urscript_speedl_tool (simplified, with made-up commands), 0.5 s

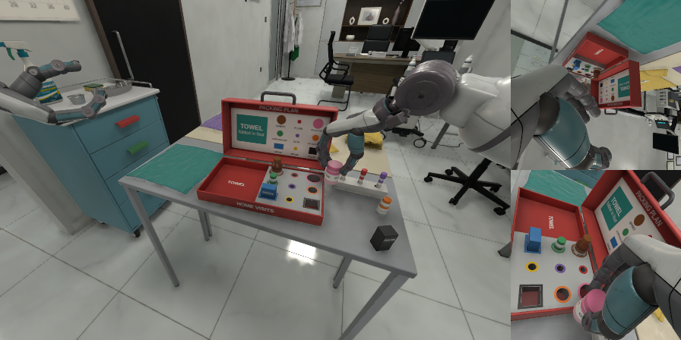R 222 317 463, 0 100 0, -66 0 75, 34, tips 22 30 153, 30 84 154, 5 84 155. L -379 105 476, 66 -27 70, -58 -77 25, 52, tips 21 -22 153, 30 -94 155, 6 -94 154. Base. Head -6 36. Camera 442, 0 59 81, 100 0 0

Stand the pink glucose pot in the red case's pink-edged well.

right: speedl(in_tool([-0.012, 0.088, 0.034, -0.01, -0.01, -0.37]), a=5)
right: rq_move(214)
right: set_thumb([0.000, 0.000, 0.000])
right: set_index([0.000, 0.000, 0.000])
right: set_middle([0.000, 0.000, 0.000])
left: speedl(in_tool([0.000, 0.000, 0.000, 0.00, 0.00, 0.00]), a=5)
left: rq_move(144)
left: set_thumb([0.000, 0.000, 0.000])
left: set_index([0.000, 0.000, 0.000])
left: set_middle([0.000, 0.000, 0.000])
set_base([0.000, 0.000, 0.000])
set_head([0.00, 0.00])
